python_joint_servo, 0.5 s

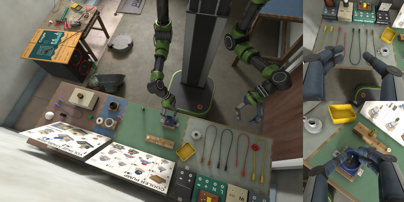R joints -9 -3 93 42 -78 34, 543 -52 897, 66 26 -71, 61 -74 29, 23, tips 0 -22 146, 12 18 146, -12 18 146. L joints 37 -12 121 58 -98 50, 476 331 1029, 71 0 -71, 0 -100 0, 40, tips 0 29 145, 12 -28 146, -12 -28 146. Torso joints 744. Base. Camera 840 57 1912, -34 -23 -91, -32 94 -12
right.servo_j([-0.160, -0.048, 1.631, 0.729, -1.356, 0.591])
right.gripper.move(0.023)
right.move_thumb(0.000, -0.022, 0.146)
right.move_index(0.012, 0.018, 0.146)
right.move_middle(-0.012, 0.018, 0.146)
left.servo_j([0.652, -0.203, 2.106, 1.012, -1.707, 0.874])
left.gripper.move(0.040)
left.move_thumb(0.000, 0.029, 0.145)
left.move_index(0.012, -0.028, 0.146)
left.move_middle(-0.012, -0.028, 0.146)
torso.move(0.744)
base.move(0.000, 0.000, 0.000)

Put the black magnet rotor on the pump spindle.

right.servo_j([-0.003, -0.137, 1.754, 0.731, -1.387, 0.621])
right.gripper.move(0.027)
right.move_thumb(0.000, -0.023, 0.146)
right.move_index(0.012, 0.022, 0.146)
right.move_middle(-0.012, 0.022, 0.146)
